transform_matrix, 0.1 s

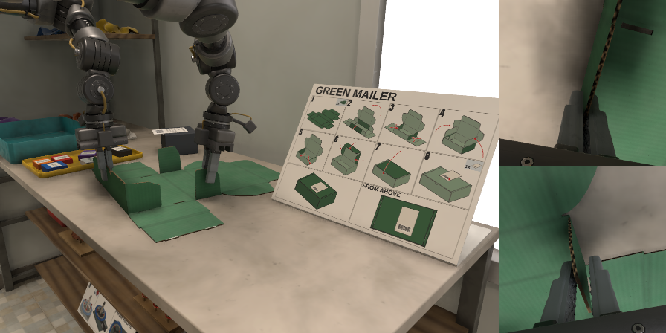R 561 -97 56, -20 5 -98, -20 -98 0, 14. L 399 104 49, -1 -8 -100, 98 -18 0, 3. Base. Camera 22 -817 354, 65 70 -29, 73 -69 0
right matrix: 0.958 -0.205 -0.202 0.561 -0.200 -0.979 0.045 -0.097 -0.207 -0.003 -0.978 0.056; gripper: 0.014
left matrix: 0.177 0.984 -0.011 0.399 0.981 -0.178 -0.082 0.104 -0.082 0.004 -0.997 0.049; gripper: 0.003
base: 0.000 0.000 0.000

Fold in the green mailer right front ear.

right matrix: 0.957 -0.205 -0.204 0.561 -0.200 -0.979 0.046 -0.097 -0.209 -0.003 -0.978 0.056; gripper: 0.011
left matrix: 0.175 0.984 -0.017 0.399 0.981 -0.176 -0.083 0.104 -0.085 -0.002 -0.996 0.048; gripper: 0.000
